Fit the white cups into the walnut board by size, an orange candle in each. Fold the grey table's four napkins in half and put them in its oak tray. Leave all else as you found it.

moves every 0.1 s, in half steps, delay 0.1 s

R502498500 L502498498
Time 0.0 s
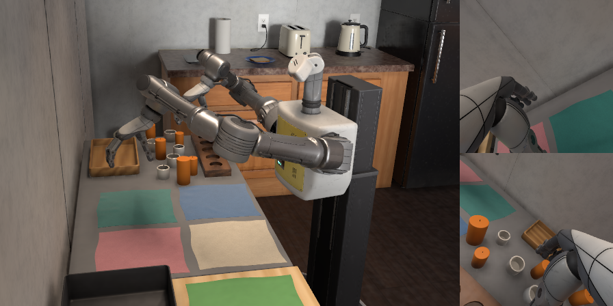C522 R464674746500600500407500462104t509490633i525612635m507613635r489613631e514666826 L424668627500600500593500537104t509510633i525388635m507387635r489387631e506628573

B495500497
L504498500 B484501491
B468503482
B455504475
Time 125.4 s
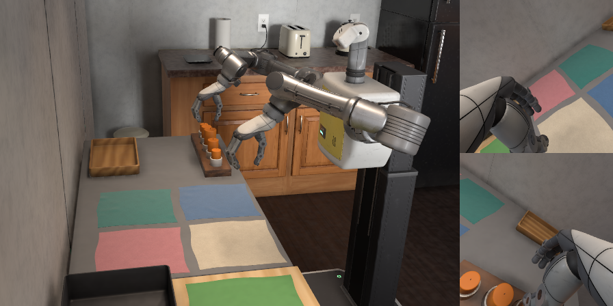C522 R478672744500600500401500485051t513518634i524584635m507584635r489585631e534634828 L514653593500600500597500523042t514476633i524420635m506416635r489416631e604607540

R515500395500494500500t500499500i500499500m500501500 L501538475
R513500398500494500500m500499500 L501538475
R513500396 L501538473
R513500396500496500500 L501538473
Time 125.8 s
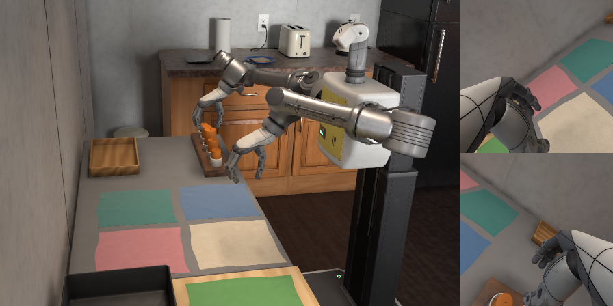C522 R480672724500600500402500482050t513518634i525584635m506584635r489585631e513643811 L514661589500600500597500523049t513482634i525416636m506416635r489416631e607609540

R515504395500496500500e432494399 L501538475
R515508397498496500500e444470409 L501538475
R520512401498496500500e452472407 L501536475
R522518400e457478400 L501536475
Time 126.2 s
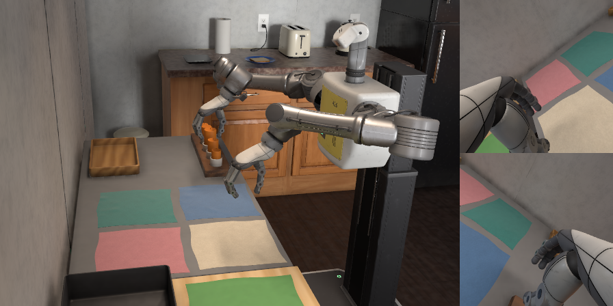C522 R483673699500600501402500479049t513518634i525583635m506583635r489585631e498641789 L513670582500600500597500523049t513482634i525416636m506416635r489416631e610610539

R524522402e463484399 L500536478
R524524402e470478396 L502538477
R525526404e475484399 L502538477
R525528406 L502538477
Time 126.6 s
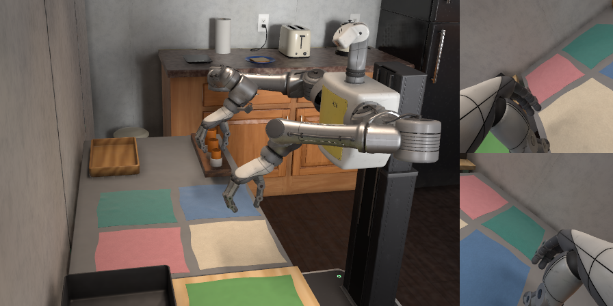C522 R487678678500600501402500478049t513518634i525583635m506583635r489585631e490636767 L513679577500600500597500523049t513482634i525416636m506416635r489416631e612612539

R525526406e491496396 L500536478
R525526404e495486395 L500538478
R525526404e501500398 L500538480
R527526403e509518397 L501540482
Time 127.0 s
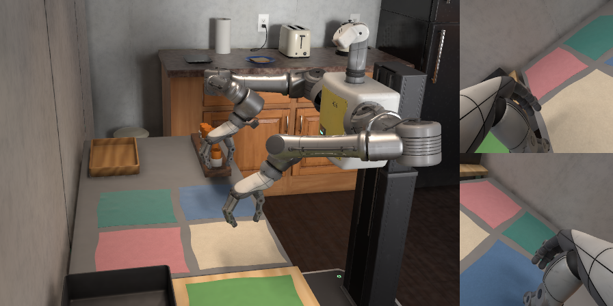C522 R492683660500600501403500478049t513518634i525583635m506583635r489585631e488634745 L513686572500600500597500523049t513482634i525416636m506416635r489416631e613614538

R527526405e514524402 L499540486
R525528406 L502542489
R524526410 L503540493
R523524416 L502540498
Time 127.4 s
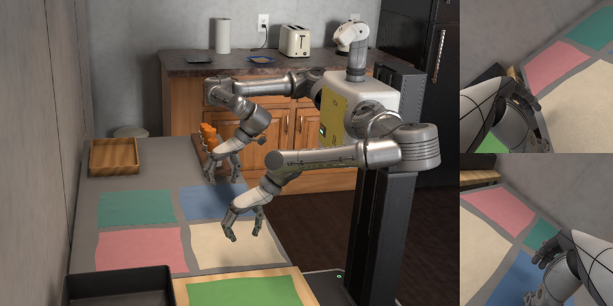C522 R497689639500600501403500478049t513518634i525583635m506583635r489585631e490637723 L513695568500600500597500523049t513482634i525416636m506416635r489416631e611616538

R521524425e526502424 L500536500
R516530436e524496434 L500532502e487520498
R512538453 L502528502
R507544472 L501522504
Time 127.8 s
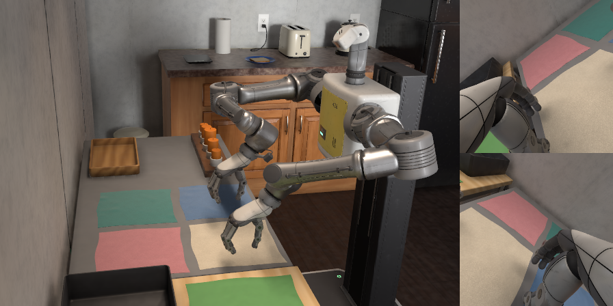C522 R502697620500600501403500478049t513518634i525583635m506583635r489585631e496638707 L513705567500600500597500523049t513482634i525416636m506416635r489416631e610620537

R504550491 L503524506
R502546500 L501518504
R500538502 L500516502
R500530502 L502512502
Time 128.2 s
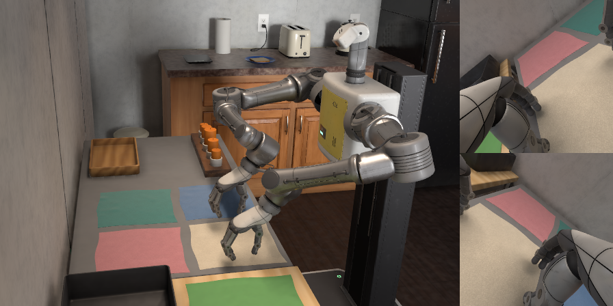C522 R502705616500600501403500478049t513518634i525583635m506583635r489585631e498643703 L513709567500600500597500523049t513482634i525416636m506416635r489416631e608622537

R502522502 L502508502
R503514504 L501504504
R503508504 L500502502
hold
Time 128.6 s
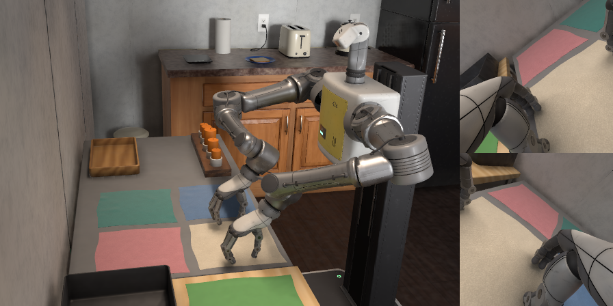C522 R502712616500600500403500478049t513518634i525583635m506583635r489585631e499646703 L513712567500600500597500523049t513482634i525416636m506416635r489416631e607623537

R500498502
hold
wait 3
R501498504 L501496506
hold
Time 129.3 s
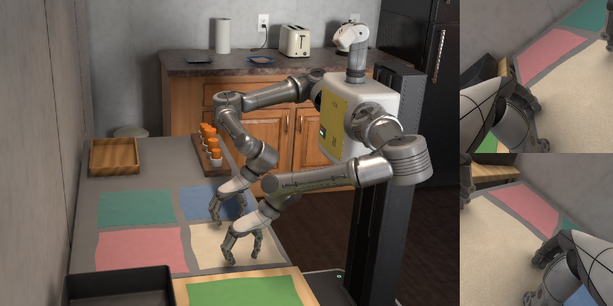C522 R502712616500600500403500478049t513518634i525583635m506583635r489585631e498646703 L513713567500600500597500523049t513482634i525416636m506416635r489416631e607623537

hold
R500498502
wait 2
R502500502500500502500 L502500502
R502502502 L502502502
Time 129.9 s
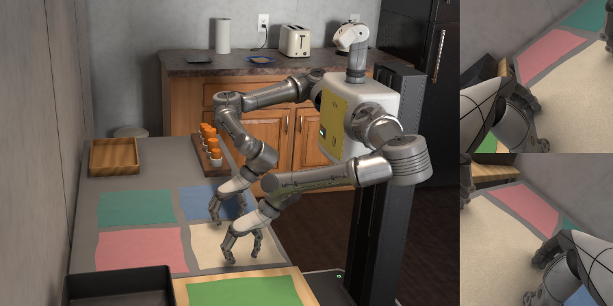C522 R502712616500600500403500478049t513518634i525583635m506583635r489585631e498646703 L513712567500600500597500523049t513482634i525416636m506416635r489416631e607623537

R503506504 L502506502
R501508504498500502500 L501508504498500502500
R500508502 L501508504
R502506502498500502500 L502506502498500502500
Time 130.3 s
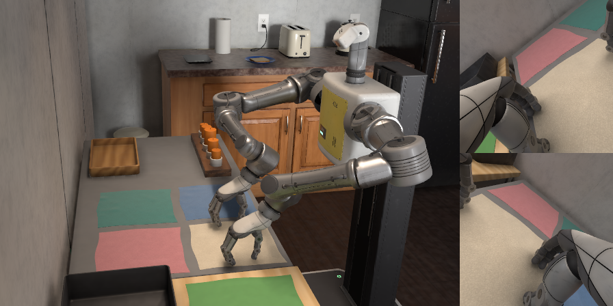C522 R502714616499600500403499478049t513518634i525583635m506583635r489585631e499646703 L513714567499600500597501523049t513482634i525416636m506416635r489416631e607624537

R502506502 L502504502
R503504504500500502500 L502502502500500502500
hold
hold
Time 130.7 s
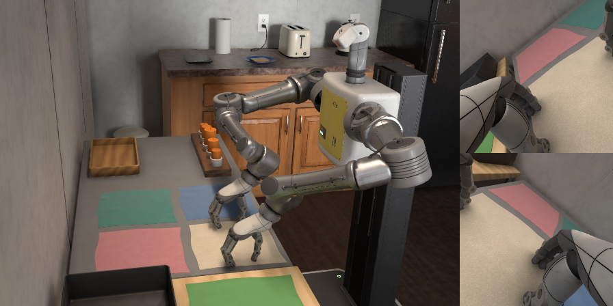C522 R502715616498600500403498478049t513518634i525583635m506583635r489585631e499647702 L513715567498600499597502523049t513482634i525416636m506416635r489416631e607625537

R500500502t500499500
Lt500501500
hold
R500502502 L500502502
R500504502
L503504504
hold
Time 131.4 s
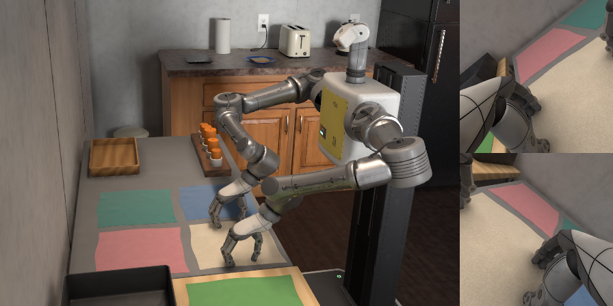C522 R502715616497600500403497478049t513518634i525583635m506583635r489585631e499647702 L513715567498600500597502523050t513482634i525416636m506416635r489416631e607625537

Rt500499501
hold
Rt500501500i500498500m500498500r500497500 Lt500498500i500503500m500502500r500502500
Rt501505500i500495500m500495500r500495500 Lt501496500i500505500m500505500r500505500
Rr500495500 Li500505500r500505500
Ri500496500m500495500r500495500 L500502502i500505500m500505500r500505500
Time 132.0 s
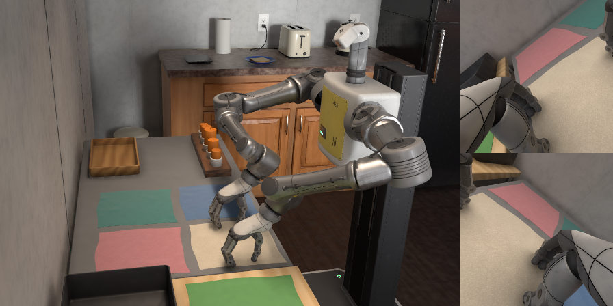C522 R502715616498600500403498477047t513519634i525581635m506581635r489582631e499647702 L513715567498600500597502523047t513481634i525419636m506418635r489418631e607625537

Rt501505500i500496500m500495500r500495500 Lt501496500i500505500m500505500r500505500
Rt501505500i500496500m500495500r500495500 Li500506500m500505500r500505500
Rt501506500i500496500m500495500r500495500 Lt501495500i500506500m500505500r500505500
Ri500496500m500495500r500495500 Li500506500m500505500r500505500
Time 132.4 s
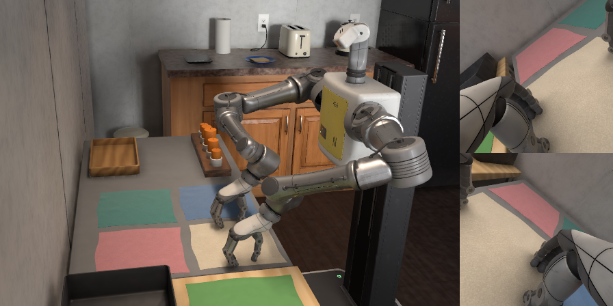C522 R502715616498600500403498477040t513520634i525576635m506575635r489576631e499647702 L513715567498600500597502523040t513481634i525425636m506425635r489424631e607625537

Rt501507500i500496500m500495500r500495500 Lt501494500i500506500m500505500r500505500
Rt501508500i500496500m500495500r500495500 Li500506500m500505500r500505500
Rt501504499i500496500m500495500r500495500 Lt501493500i500506500m500505500r500505500
Ri500496500m500495500r500495500 Lt501492500i500507500m500505500r500505500
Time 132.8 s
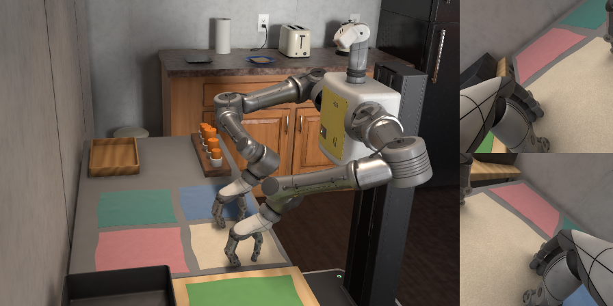C522 R503715616498600500403498477033t514520635i525571635m506568635r489569631e499647702 L513715567498600500597502523033t513480634i525431636m506431635r489431631e607625537

Ri500496500m500495500r500495500 Lt501492500i500508499m500505500r500505500
Ri500495500m500495500r500495500 Lt501492500i500504499m500505500r500505500
Rt501504500i500495500m500495500r500495500 Lt501492500m500505500r500505500
Ri500495500m500495500r500495500 Lt501492500m500505500r500505500
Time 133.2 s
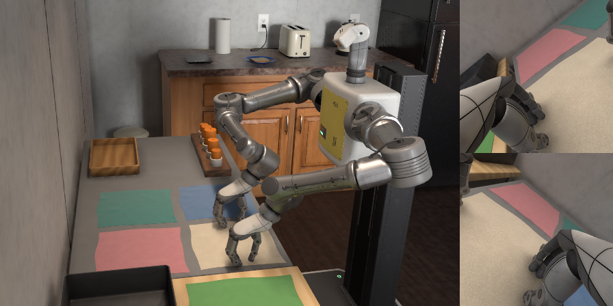C522 R502715616498600500403498477029t513520634i525566635m506562635r489563632e499647702 L513715567498600500597502523020t514474635i525438636m506437636r489437631e607625537

Ri500495500m500495500r500495500 Lt502491500m500505500r500505500
Ri500495500m500495500r500494500 Lt502490499m500506500r500505500
Ri500495500m500495500r500494500 Lt502488499m500506500r500506500
Ri500495500m500495500r500495500 Lt502487499m500506500r500506500
